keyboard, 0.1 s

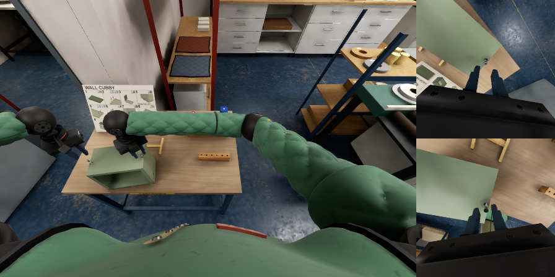R -304 625 357, 0 100 0, 83 0 56, 26. L -528 585 330, 0 100 0, -83 0 -56, 26. Base. Head 0 54. Camera 860, 0 82 58, 100 -1 0

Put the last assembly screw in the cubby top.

-
